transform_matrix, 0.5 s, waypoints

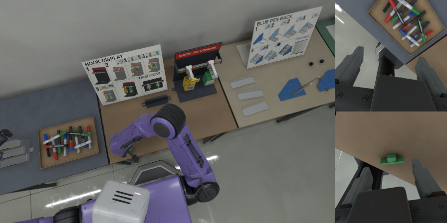R 318 41 891, 0 0 -100, 66 -75 0, 72. L 402 439 1181, 0 0 -100, 57 -82 0, 94. Base. Camera 154 -134 1919, 29 -8 -95, -27 -96 0
right matrix: 0.752 0.659 0.001 0.318 0.659 -0.752 -0.003 0.041 -0.001 0.003 -1.000 0.891; gripper: 0.072
left matrix: 0.819 0.574 0.003 0.402 0.574 -0.819 -0.002 0.439 0.002 0.003 -1.000 1.181; gripper: 0.094
base: 0.000 0.000 0.000

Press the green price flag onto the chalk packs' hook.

right matrix: 0.793 0.609 0.001 0.317 0.609 -0.793 0.004 0.038 0.003 -0.002 -1.000 0.840
left matrix: 0.819 0.574 0.003 0.403 0.574 -0.819 -0.002 0.439 0.002 0.003 -1.000 1.181
base: 0.000 0.000 0.001
